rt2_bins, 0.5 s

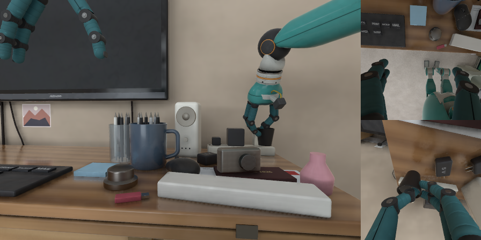R 750 -165 94, 46 0 -89, -19 98 -9, 0, tips 0 -9 145, 12 4 147, -12 4 147. L 453 234 243, 0 0 -100, 0 -100 0, 126, tips 0 75 145, 12 -74 147, -12 -74 147. Camera 177 9 146, 99 10 -4, 10 -99 0

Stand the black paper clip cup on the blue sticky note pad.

0 97 163 146 127 132 146 255 128 128 128 128 128 128 128 128 128 128 187 129 128 128 128 0 128 128 128 128 128 128 128 128 128
